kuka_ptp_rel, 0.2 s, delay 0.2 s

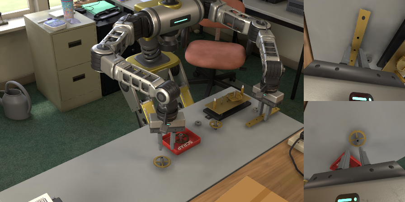R joints 92 57 -97 71 -87 85 -133, 512 -410 847, 0 0 -100, -54 -84 0, 29. L joints 83 9 -91 54 86 -84 -44, 560 57 798, 0 0 -100, -100 0 0, 22. Torso joints 322. Base. Camera 1232 -1039 1634, -66 52 -54, 62 79 0

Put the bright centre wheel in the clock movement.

R: PTP_REL {A1 -0.69, A2 -0.37, A3 -0.06, A4 -1.11, A5 0.03, A6 -0.68, A7 -0.73}
R: GRIP(30.3)
L: GRIP(0.2)
